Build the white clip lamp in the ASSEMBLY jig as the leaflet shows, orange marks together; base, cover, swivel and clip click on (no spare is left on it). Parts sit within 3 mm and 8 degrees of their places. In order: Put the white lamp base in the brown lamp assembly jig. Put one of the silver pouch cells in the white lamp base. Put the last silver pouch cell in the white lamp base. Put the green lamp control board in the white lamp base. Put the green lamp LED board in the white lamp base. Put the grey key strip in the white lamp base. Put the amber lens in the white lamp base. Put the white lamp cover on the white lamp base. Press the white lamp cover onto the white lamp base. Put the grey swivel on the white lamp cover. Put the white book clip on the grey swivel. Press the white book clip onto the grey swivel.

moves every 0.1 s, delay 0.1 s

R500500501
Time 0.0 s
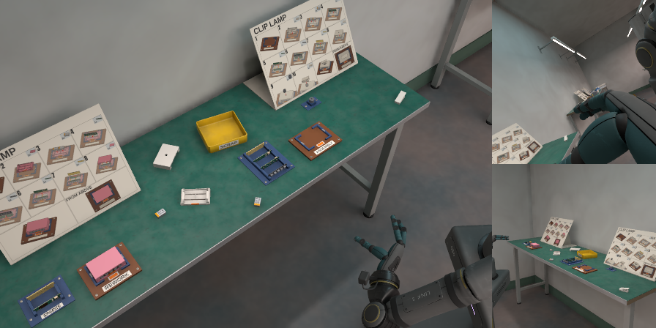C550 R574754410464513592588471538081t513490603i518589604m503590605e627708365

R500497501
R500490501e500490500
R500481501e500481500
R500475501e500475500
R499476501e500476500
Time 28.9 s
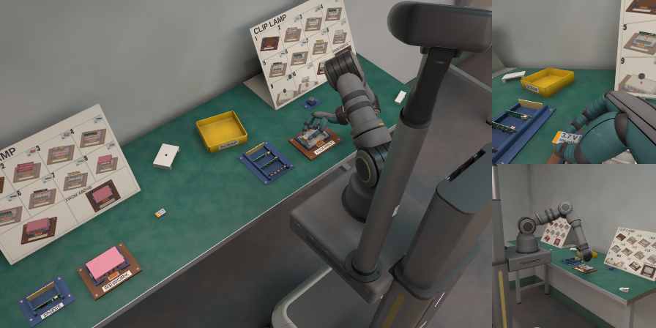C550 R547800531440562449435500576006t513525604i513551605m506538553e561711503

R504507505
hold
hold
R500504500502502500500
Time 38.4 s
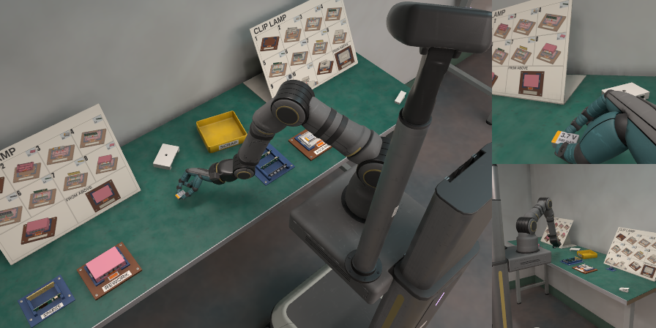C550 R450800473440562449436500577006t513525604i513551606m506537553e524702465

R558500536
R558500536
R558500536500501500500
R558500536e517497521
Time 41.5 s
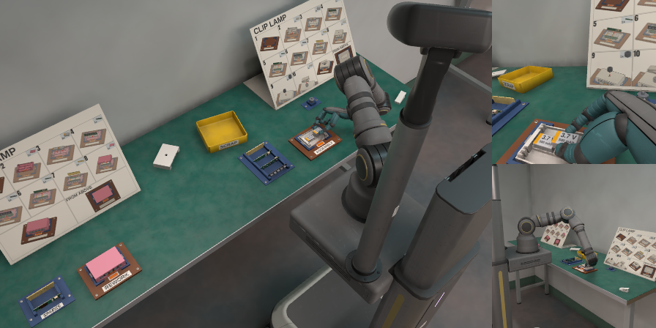C550 R556804540438562452439500579006t513525604i513551606m506537553e568718507

R500508501503502501500
R500510501503502501500
R500509500
hold
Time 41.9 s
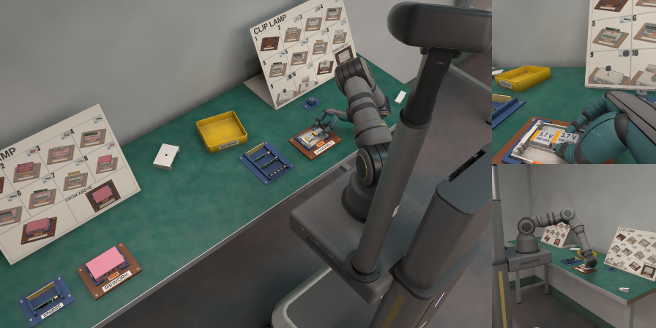C550 R556807540436562455440497580006t513525604i513551606m506537553e568719507

hold
hold
R500501501t500508498i501492497m500500499
Rt500503499i500497499m500500499
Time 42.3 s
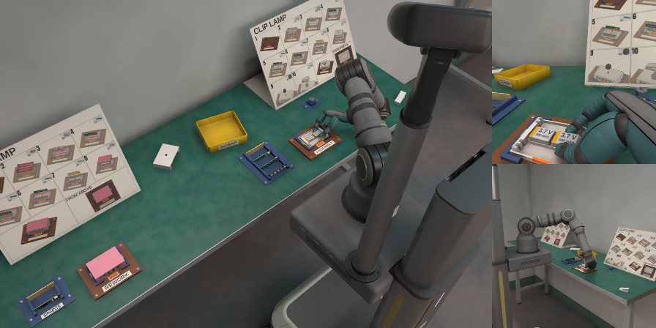C550 R556807540436562455440497580006t513525604i513551606m506537553e569720507

Rt500499500i500501500m500500501
R499500500t500499500i500501500m500500501
Rt500498500i500502500
R499498500t500498500i500503500
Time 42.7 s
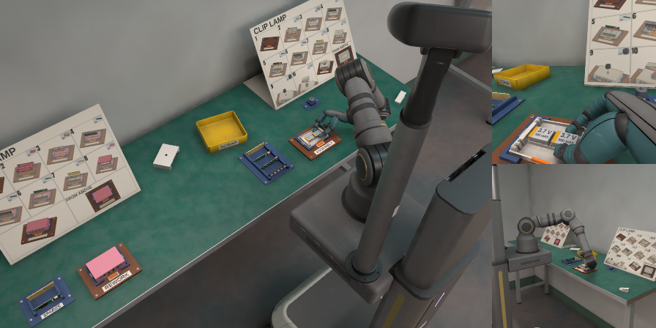C550 R556808540436562455440497580009t514524605i513552606m506537554e569720507

R500494500t499495500i499506500m500500501
R502489500i500505500m500501503
R510485503t500499500m500500504
R517484506t500501500i500501500m499500504
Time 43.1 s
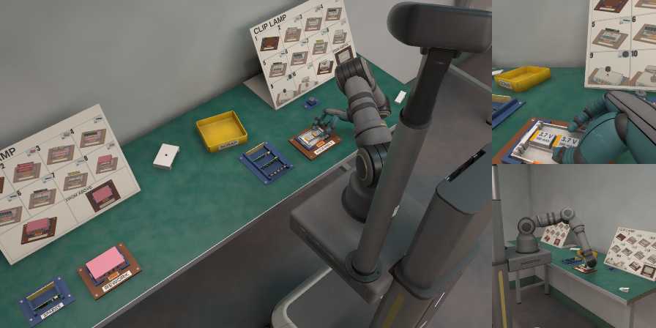C550 R556805540436562455440497580016t513519605i513558606m506538555e568719507

R516488506m499499506
Ri500499500m500500502
Rm500500502
Rm500500502
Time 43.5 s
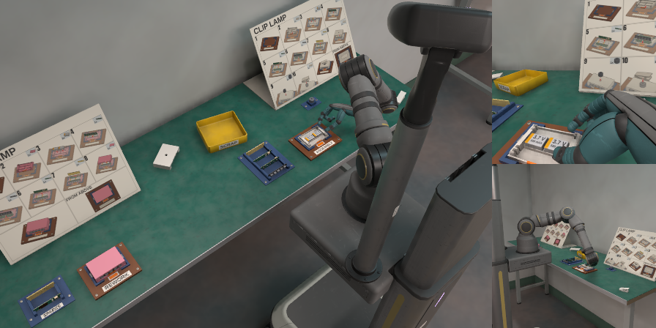C550 R561802542436562455440497580014t513521605i513558606m505537560e571717507

Rm500500502
R497500498t500503500i500496500
R483500487t500504499i500496499
R465499474500499499500t500508498i501492498m500500498
R453499464t499500500i500498500m500500501e467479487
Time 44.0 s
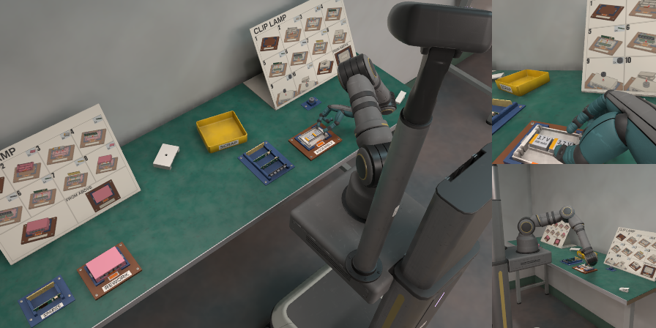C550 R558802539436562455440497580010t513523604i513554605m505537562e570716507

R449499462499499498500t500502500i500496500m500499500
R450499462t500505499i500494498m500500498
R450499462499499499500t500500501i500502500m500500501
R450499461500498499500t500498501m500500501
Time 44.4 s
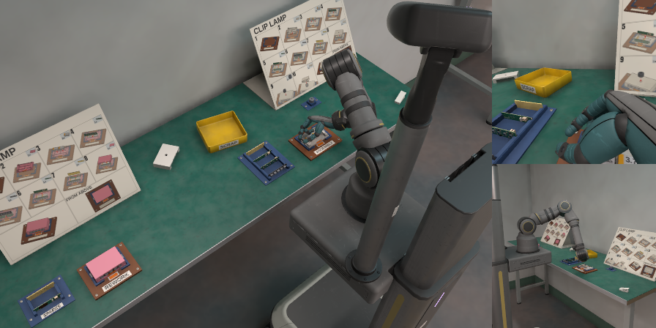C550 R540802525438563454440499580002t513528603i514548604m505537561e558708501

R451500463
R455503469500499499500
R462506477499499499500
R472510485e484504493
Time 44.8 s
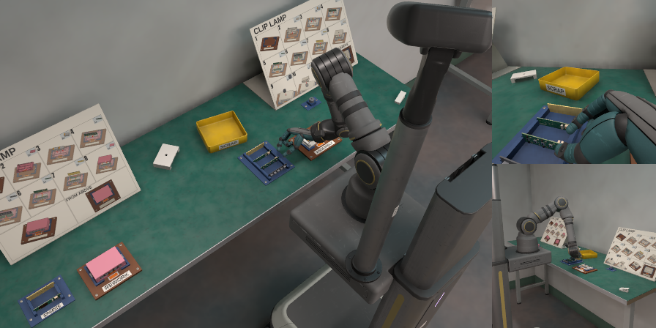C550 R523802512439564453439499579008t513525605i513554605m505537562e550702494

R481512491
R488514494
R492512496
R496508497
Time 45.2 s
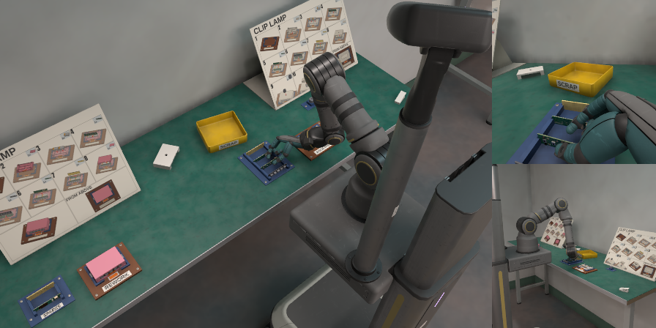C550 R516806509440564452438500578008t513525605i513554605m505537562e546704493

hold
R500501500
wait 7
R501500501t500506500i500496500
hold
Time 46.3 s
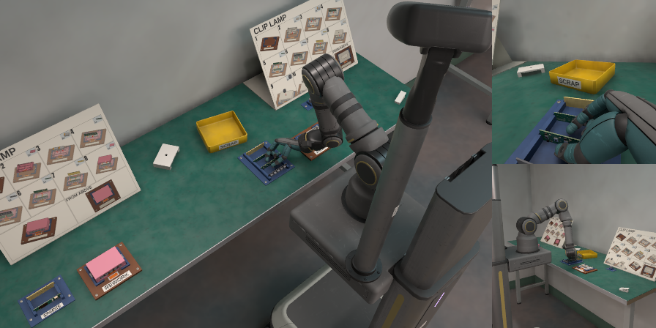C550 R515808508440564452438500578008t513525605i513554605m505537562e545706493

Rt500506500
Rt500506500i500496500
Rt500505500i500496501
Rt500506499i501496500
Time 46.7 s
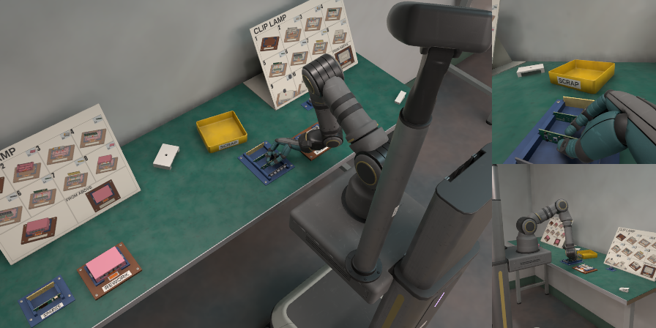C550 R516808508440564452438500578000t513531605i513550605m505537562e545706493

Rt500500499i501494499
Rt500505498i501496498
Rt500509497i501493497m500500498
R501498500t501514495i501490496m500500497
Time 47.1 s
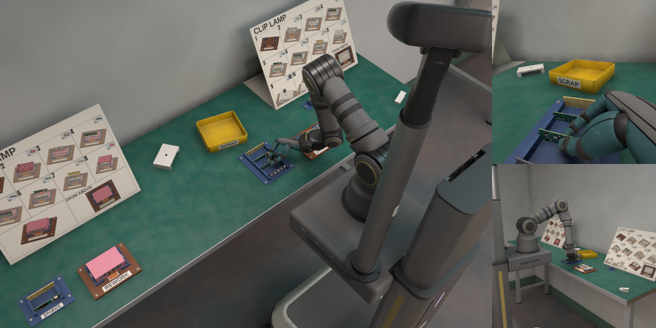C550 R516808508440564452438500578000t513532605i514546606m505537562e545706493

R501489500
R502480502m500500497
R512474508500501500500t501511496i502489496m500500497
R525474516499502500500
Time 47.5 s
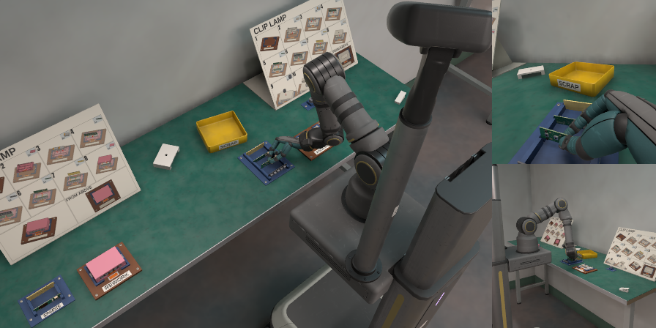C550 R516805508440564453438500579000t513534604i514546605m506537559e546703492

R540482525499504499500m500500497
R550492531499504499500
R555499534498505499500e520511517
R556500535498505499500m500500498e521515519
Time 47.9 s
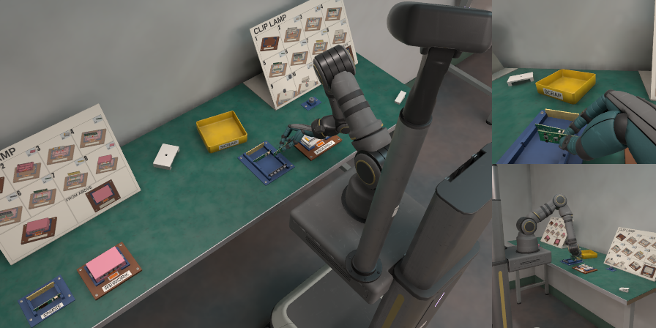C550 R525798515439565454441501581000t513534604i514546605m506537556e552699493

R556500534498505499500e522516518
R554501533499505499500
R544508527499504499500t502511496m500501498
R531514519499503499500
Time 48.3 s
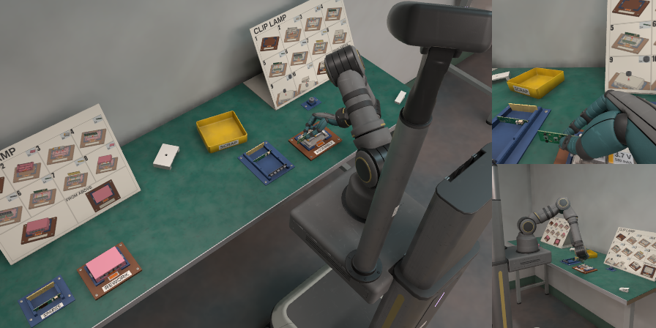C550 R545798527437564457446503584000t512534604i514546605m506537554e560705500

R516513510
R507507504
R501501501501501500500
hold
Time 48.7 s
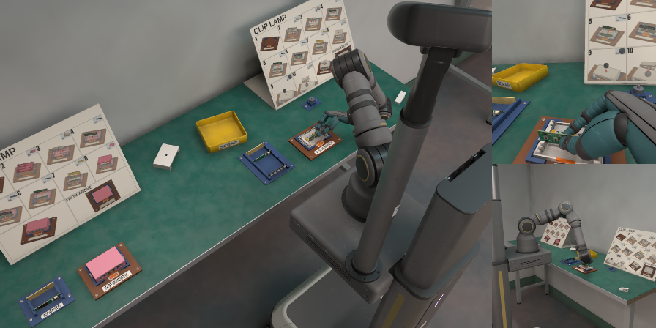C550 R556802534436564458449505586000t513534604i514546605m506538553e565710504

hold
R499501499506499499500
R499502498510498498500
R499502498510498499500
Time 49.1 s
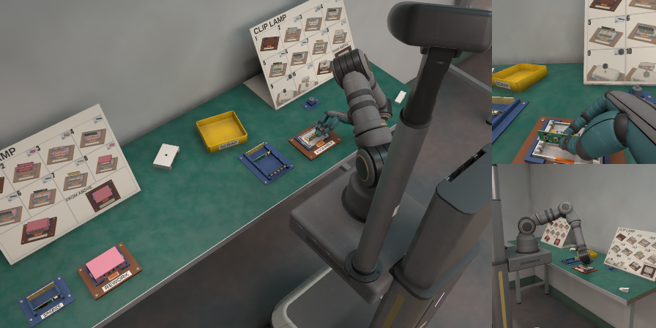C550 R556802534436565460449503586000t513534604i514546605m506538552e565710504

hold
hold
hold
R500502501499500499500
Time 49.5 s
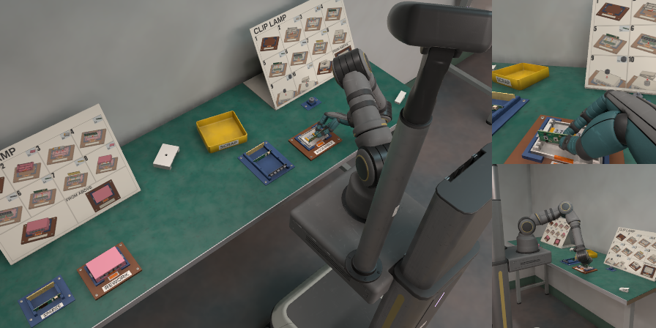C550 R556803534437569464447496585000t513534604i514546605m506538552e565710504

R499504500
R499504500
R498503499
R500504500498500503500
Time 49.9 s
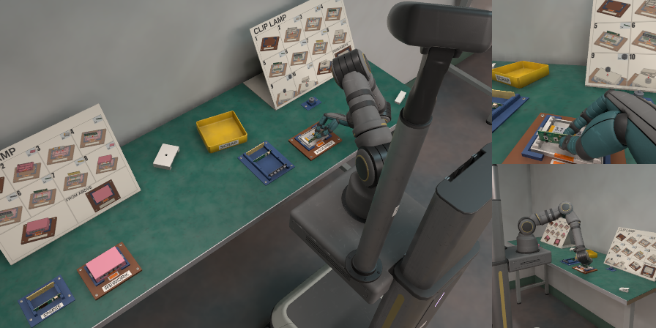C550 R556804534438569464447497585000t513534604i514546605m506538552e565710504

R501505501496500505500
R501505501496500505500
hold
hold
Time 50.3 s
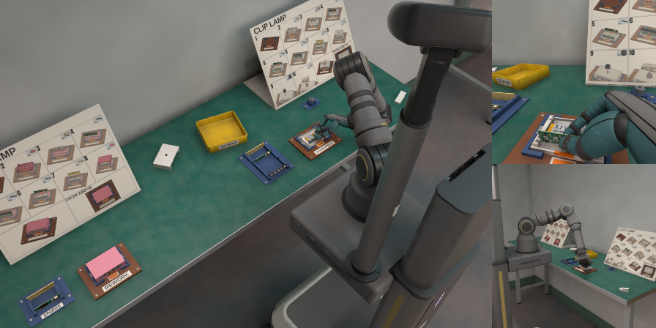C550 R556806534435565461447498585000t513534604i514546605m506538552e566713505

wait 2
Rt502508497i501492497
Rt500502499i500498499
Rt500499500i500501500
Rt500499500i500502500
